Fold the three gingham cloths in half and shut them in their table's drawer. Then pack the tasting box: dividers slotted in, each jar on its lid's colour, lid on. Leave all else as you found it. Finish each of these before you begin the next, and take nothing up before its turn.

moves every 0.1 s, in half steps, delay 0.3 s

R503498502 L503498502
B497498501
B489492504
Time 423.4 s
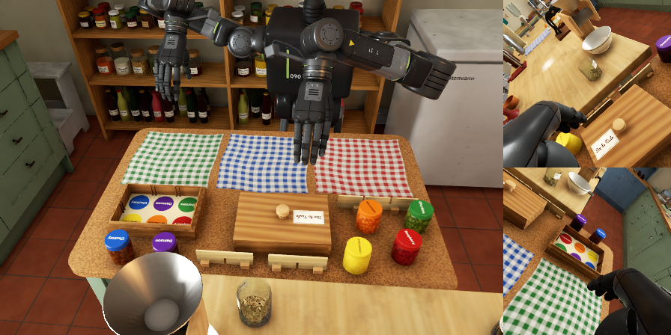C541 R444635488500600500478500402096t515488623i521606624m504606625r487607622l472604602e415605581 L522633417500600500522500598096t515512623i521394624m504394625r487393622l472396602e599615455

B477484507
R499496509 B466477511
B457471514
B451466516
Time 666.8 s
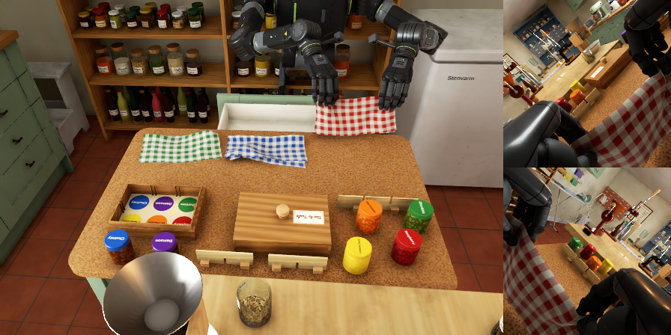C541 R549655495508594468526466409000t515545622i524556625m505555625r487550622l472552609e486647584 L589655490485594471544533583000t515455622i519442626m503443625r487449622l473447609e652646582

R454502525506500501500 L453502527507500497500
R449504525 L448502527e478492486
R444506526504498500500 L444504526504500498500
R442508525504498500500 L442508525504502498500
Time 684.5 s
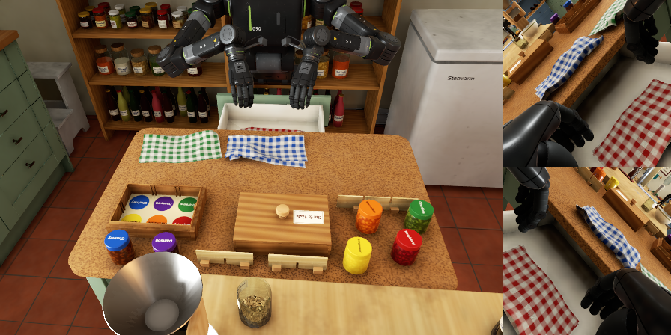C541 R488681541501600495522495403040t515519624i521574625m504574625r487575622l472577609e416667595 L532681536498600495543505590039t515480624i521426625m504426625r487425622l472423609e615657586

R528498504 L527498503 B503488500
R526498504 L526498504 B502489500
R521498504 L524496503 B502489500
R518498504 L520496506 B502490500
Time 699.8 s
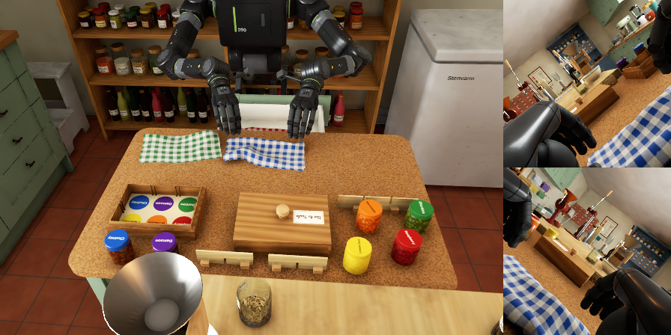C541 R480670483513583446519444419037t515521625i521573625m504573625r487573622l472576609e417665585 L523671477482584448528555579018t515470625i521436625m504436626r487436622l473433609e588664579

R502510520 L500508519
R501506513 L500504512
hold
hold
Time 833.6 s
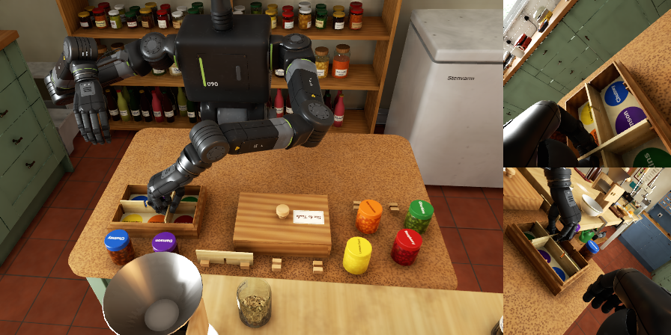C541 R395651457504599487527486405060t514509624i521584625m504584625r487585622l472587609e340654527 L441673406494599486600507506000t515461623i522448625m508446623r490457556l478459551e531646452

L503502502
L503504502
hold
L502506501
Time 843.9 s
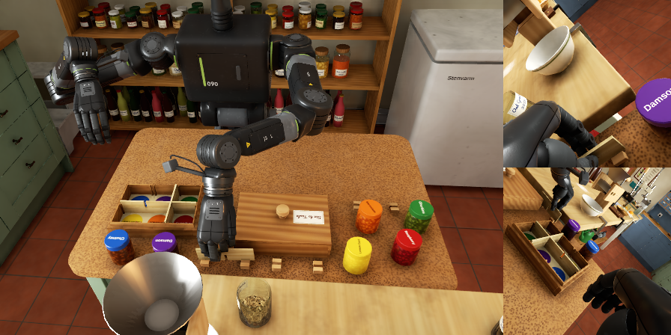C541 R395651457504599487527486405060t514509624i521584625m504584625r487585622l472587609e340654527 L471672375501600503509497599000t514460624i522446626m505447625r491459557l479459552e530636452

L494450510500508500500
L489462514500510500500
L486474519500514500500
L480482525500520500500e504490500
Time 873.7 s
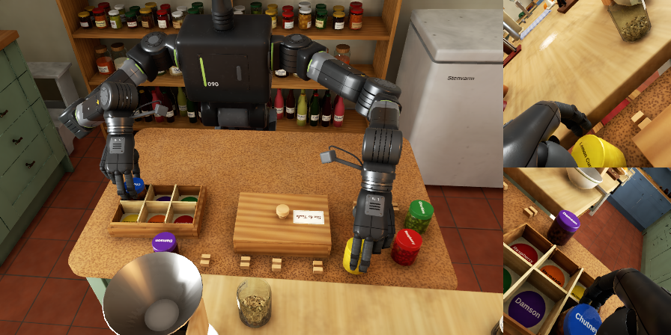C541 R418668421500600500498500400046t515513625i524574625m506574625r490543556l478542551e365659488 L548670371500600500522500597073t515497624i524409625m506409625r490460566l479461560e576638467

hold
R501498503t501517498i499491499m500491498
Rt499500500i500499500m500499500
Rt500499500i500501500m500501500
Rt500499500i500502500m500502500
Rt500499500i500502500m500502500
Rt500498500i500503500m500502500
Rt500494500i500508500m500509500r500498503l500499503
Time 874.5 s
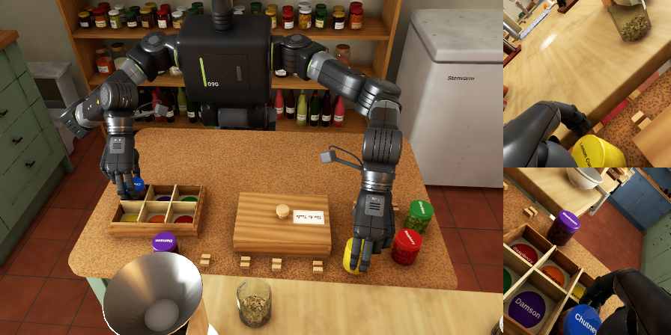C541 R418668421500600500498500400049t515511625i524575626m506575626r490543556l478542551e365659488 L548670371500600500522500597073t515497624i524409625m506409625r490460566l479461560e576638467

Rt500496500i500508500r500497504
Rt500499500r500498506l501498506
Rr500500504l500499503
Rr500500503l500500503
Rt500501500r500500502l500500502
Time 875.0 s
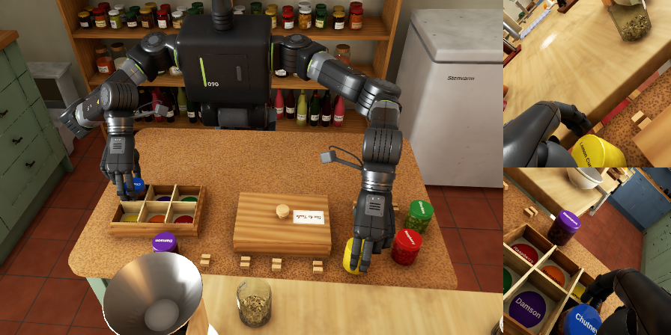C541 R418668421500600501498501400062t515506625i524583626m506583626r490541559l478541553e365659488 L548670371500600500522500597073t515497624i524409625m506409625r490460566l479461560e576638467

Rr500500502
Rr500500502
Rr500500502l501500501
R499496502
R499486502
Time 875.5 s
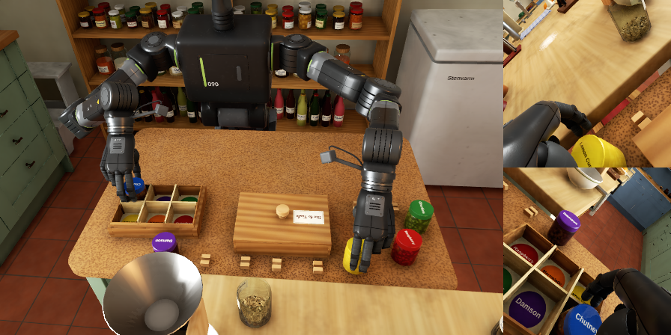C541 R418668421500600501498501400062t515508625i524585626m506585626r490540565l478540558e365659488 L548670371500600500522500597073t515497624i524409625m506409625r490460566l479461560e576638467

R499472502t500498500i500503500m500503500l500499501
R501456498
R505452492t500497500i500503500m500503500
R516456475t500496500i500504500m500504500
R524468458
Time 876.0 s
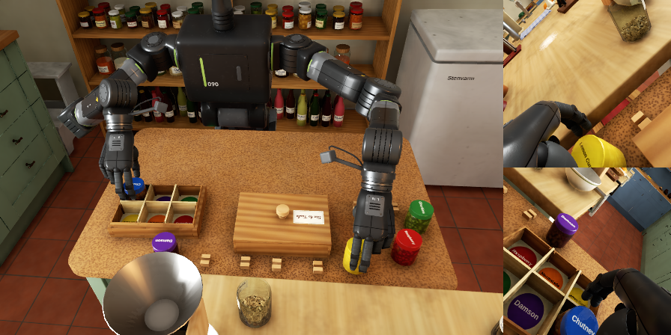C541 R418665421500600500498500400065t515507625i524586626m506587626r490540566l479539559e365658487 L548670371500600500522500597073t515497624i524409625m506409625r490460566l479461560e576638467

R529480450500496500500
R530488448497494501500
R532492449497492501500
R533494447498492499500
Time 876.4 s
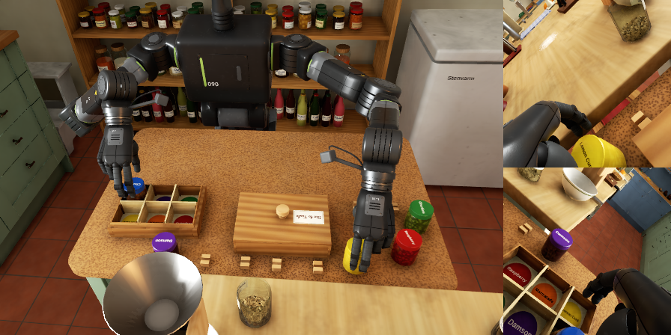C541 R421657415500600501499501400073t515503625i524591626m506591626r490540566l479539560e370653482 L548670371500600500522500597073t515497624i524409625m506409625r490460566l479461560e576638467

R531494446498492499500
R532496445498494499500
R531496446
R531498446
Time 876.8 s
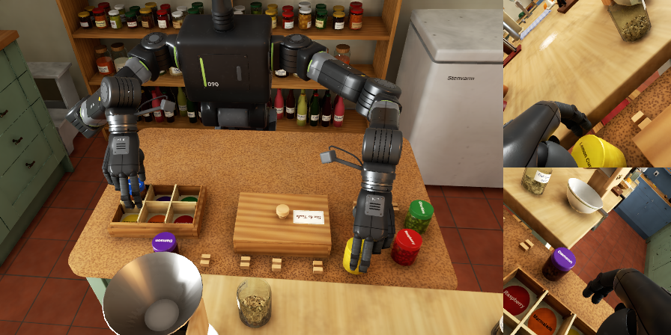C541 R428656405500600501504501400073t515503625i524591626m506591626r490540566l479539560e378650476 L548670371500600500522500597073t515497624i524409625m506409625r490460566l479461560e576638467

R531502446
R532504445
R531506446
R530510448
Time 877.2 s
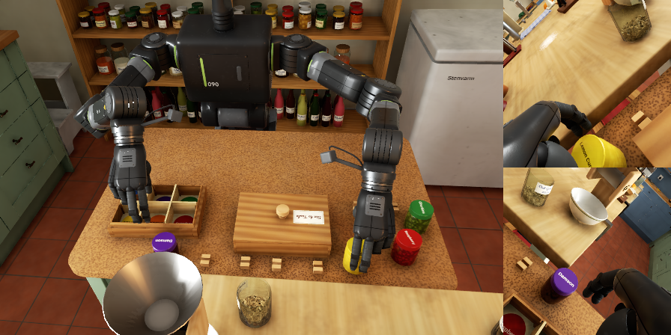C541 R434656394500600500506500400073t515503625i524591626m506591626r490540566l479539560e387647471 L548670371500600500522500597073t515497624i524409625m506409625r490460566l479461560e576638467

R527516453
R523524460
R516536470
R512548481
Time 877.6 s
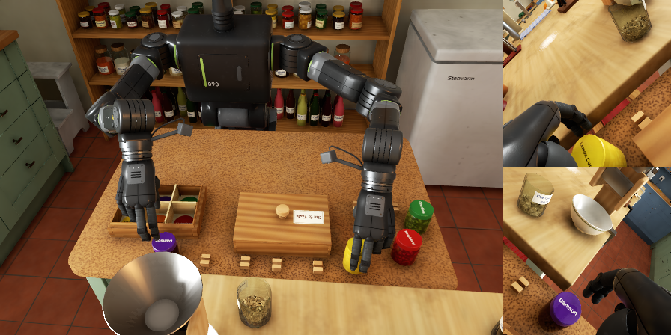C541 R440658383500600501506501400073t515503625i524591626m506591626r490540566l479539560e397643467 L548670371500600500522500597073t515497624i524409625m506409625r490460566l479461560e576638467

R504548493
R500536500
R498520503
hold
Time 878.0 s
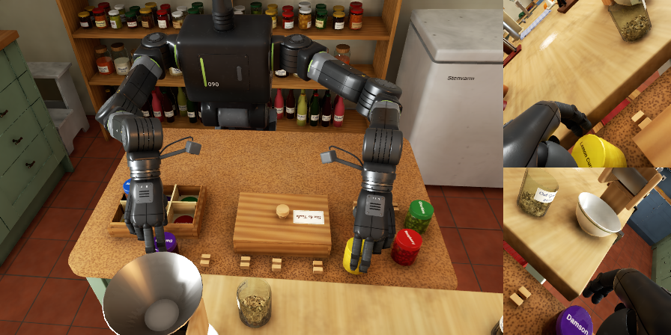C541 R444666377500600500506500400073t515503625i524591626m506591626r490540566l479539560e404643466 L548670371500600500522500597073t515497624i524409625m506409625r490460566l479461560e576638467

hold
hold
Rt500501500i500498500m500497500 Lt500497500i500503500m500503500
Rt500504500i500496500m500495500 Lt500495500i500506500m500505500
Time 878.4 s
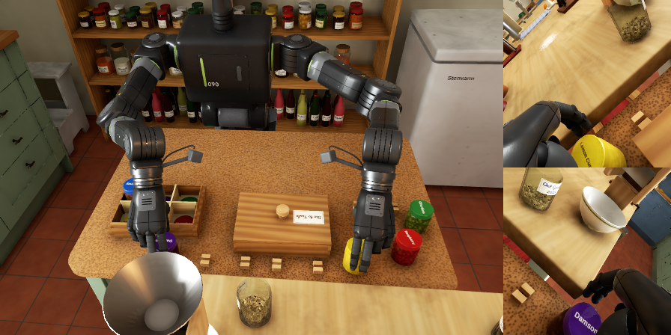C541 R444670377500600500506500400073t515503625i524591626m506591626r490540566l479539560e404647466 L548670371500600500522500597073t515497624i524409625m506409625r490460566l479461560e576638467

Ri500496500 Lm500505500
Ri500496500m500495500 Lt500495500i500506500m500505500
Rt500503500i500496500m500495500 Lt500496500i500506500m500505500
Rt500503500i500496500m500495500 Lt500496500i500505500m500505500
Rt500503500i500496500m500495500 Lt500496500i500505500m500505500
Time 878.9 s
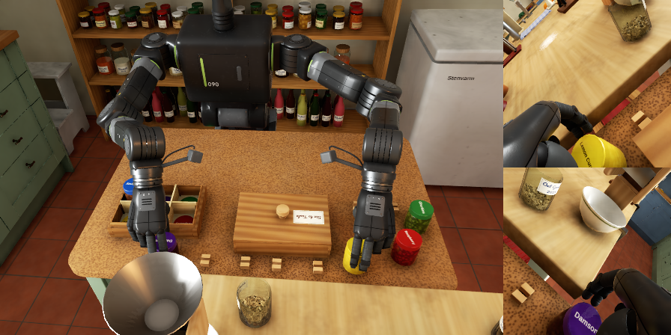C541 R444670377500600500506500400066t515506625i524587626m506586626r490540566l479539560e403647466 L548670371500600500522500597063t515493624i524415625m506414625r490460566l479461560e576638467

Rt500503500i500496500m500494500 Lt500496500i500505500m500505500
Rt500503500i500495500m500494500 Lt500496500i500505500m500505500
Rt500504500i500495500m500494500 Lt500496500i500501500m500505500
Rt500504500i500495500m500494500 Lt500499500m500501500
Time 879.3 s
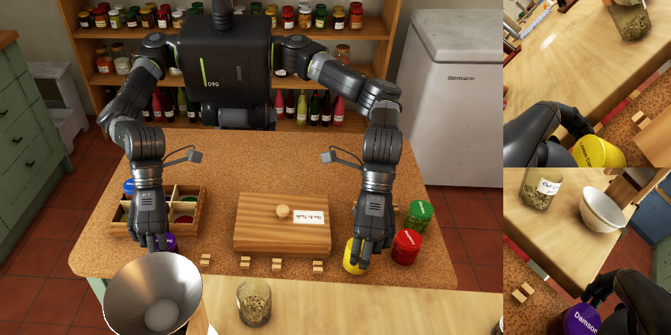C541 R444670377500600500506500400057t515509625i524582626m506580626r490540566l479539560e403647466 L548670371500600500522500597052t515488624i524421625m506420625r490460566l479461560e576638467

Rt500504500i500494500m500499500 Lt501488499i499506500m500505499r500500499l500499499
Rt500499500i500494500m500500499 Lt502476496i498512498m500510497r500500497l500500497
Rt500507499i500497499m500495498 Lt503468492i498516496m500515495
Rt501520497i499492498m500489497r500500498l500501498 Li498516497r500500497l501500497
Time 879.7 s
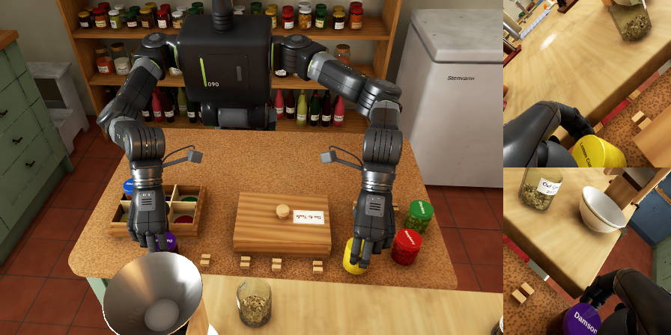C541 R444670377500600500506500400049t515512625i524577626m506575626r490540566l479539560e403647466 L548670371500600500522500597049t515487625i524423625m506423625r490460566l479461560e576638467

Rt503532493i498487497m500485495r500500497l501500497 Lt502468492i498518497m499516496r500500497l501499497
Rt503533492i498485497m500484495l501501497 Lr500500497
Rt503533492i498483497m500483495r500500497l501501498 Li498518496r500500497l500500498
Rr500500497l501500498 Lr500500497l500500498
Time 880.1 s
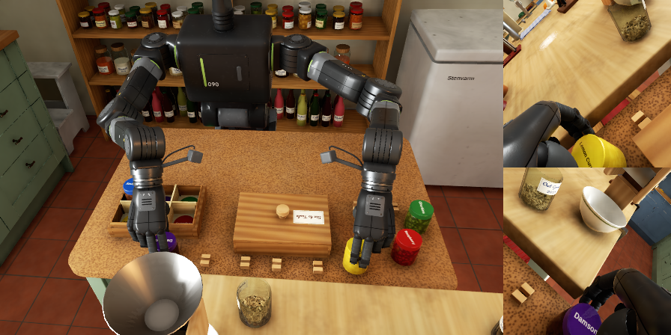C541 R444670377500600500506500400046t515513624i524575625m506574625r490540565l478539558e403647466 L548670371500600500522500597045t515484624i524424625m506424625r490460563l479461556e576638467

Ri498483496l500500498
Rr500500497l500500498
Lr500499498l500499498
R499492502t503533492r500501497l500501498
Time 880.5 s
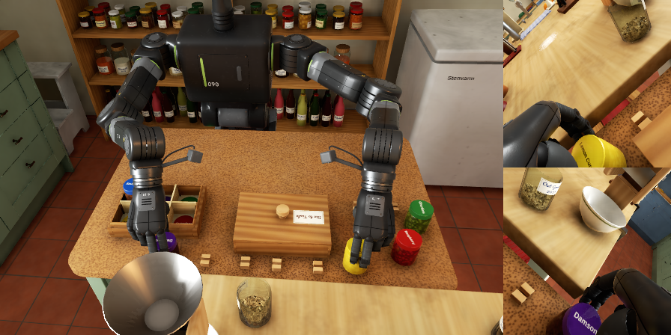C541 R444670377500600500506500400045t515514624i524574626m507573625r490540561l479540555e403647466 L548670371500600500523500597045t515485624i524425626m505424625r491460559l479460553e576638467

R499480502
R498464503 Lr499499499l500499499
R500448504i498484496r499501498l500501498
R498438511e500462496
R496434518e494464499 Lr500498500
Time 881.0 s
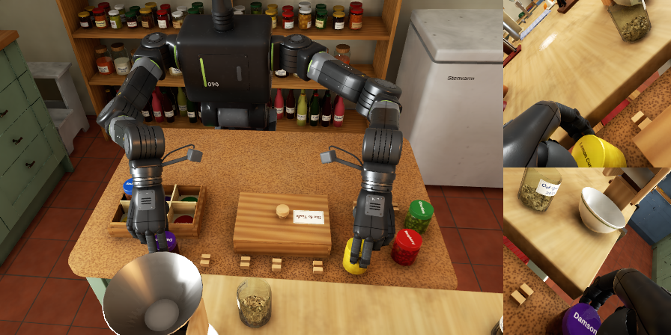C541 R444668377500600500506500400045t515514624i524574625m507573625r490541558l479541552e404646466 L548670371500600500523500597045t515485624i524425626m505424625r491459557l479459551e576638467

R492440528e483476504
R489454536
R489470545
R488482554
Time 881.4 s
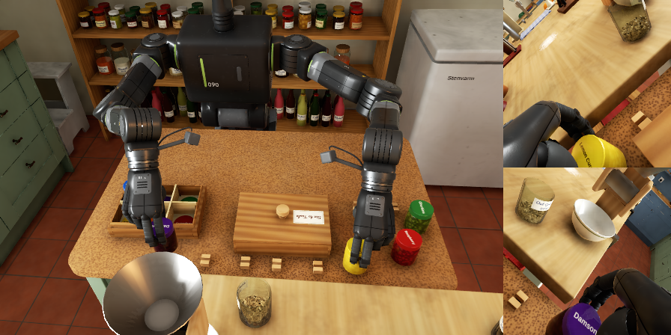C541 R444659378500600500506500400045t515514624i524574625m507573625r490542556l478542551e403640466 L548670371500600500523500597045t515485624i524425626m505424625r490458556l478458551e577638467

R486486560
R484488563
R485492566
R485494566
